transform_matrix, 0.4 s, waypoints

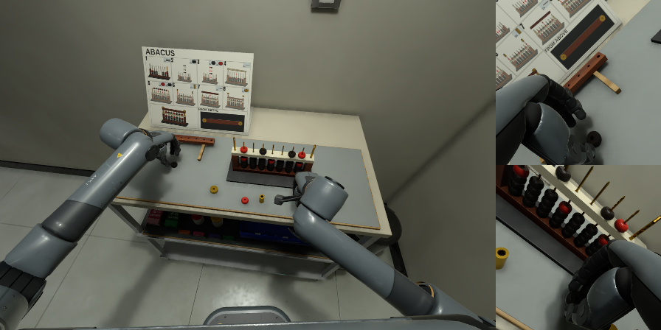R 450 -164 54, 1 -1 -100, 99 -15 1, 16, tips 17 28 123, 25 61 125, 6 61 124, -13 41 60. L 612 249 62, 0 0 -100, -95 32 0, 34, tips 17 -22 124, 26 -72 125, 6 -72 125, -13 -40 67. Camera 125 -2 634, 62 -2 -79, -3 -100 0
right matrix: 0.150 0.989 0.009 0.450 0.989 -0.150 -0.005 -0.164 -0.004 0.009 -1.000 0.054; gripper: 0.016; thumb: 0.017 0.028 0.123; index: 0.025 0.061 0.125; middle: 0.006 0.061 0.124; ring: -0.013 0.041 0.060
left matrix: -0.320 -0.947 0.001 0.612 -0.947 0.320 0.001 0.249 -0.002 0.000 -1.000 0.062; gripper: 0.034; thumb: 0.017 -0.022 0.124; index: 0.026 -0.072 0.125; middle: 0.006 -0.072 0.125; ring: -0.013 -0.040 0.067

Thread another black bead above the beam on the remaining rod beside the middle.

right matrix: 0.150 0.989 0.008 0.488 0.989 -0.150 -0.006 -0.149 -0.005 0.009 -1.000 0.131; gripper: 0.002; thumb: 0.017 0.033 0.122; index: 0.025 0.058 0.124; middle: 0.006 0.059 0.124
left matrix: -0.320 -0.947 0.001 0.613 -0.947 0.320 0.002 0.248 -0.002 0.000 -1.000 0.062; ring: -0.013 -0.040 0.066
